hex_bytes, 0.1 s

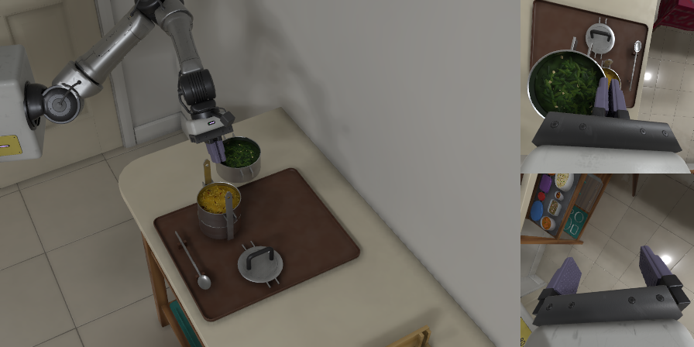R -697 1174 872, 55 83 -6, -32 14 -94, 94. L -103 1116 1164, 26 82 -51, -89 0 -46, 4. Base. Camera 1372, 0 71 70, 100 0 0

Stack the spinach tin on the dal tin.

8008008008008008000008358B37C68357FE7B1FFF800800800
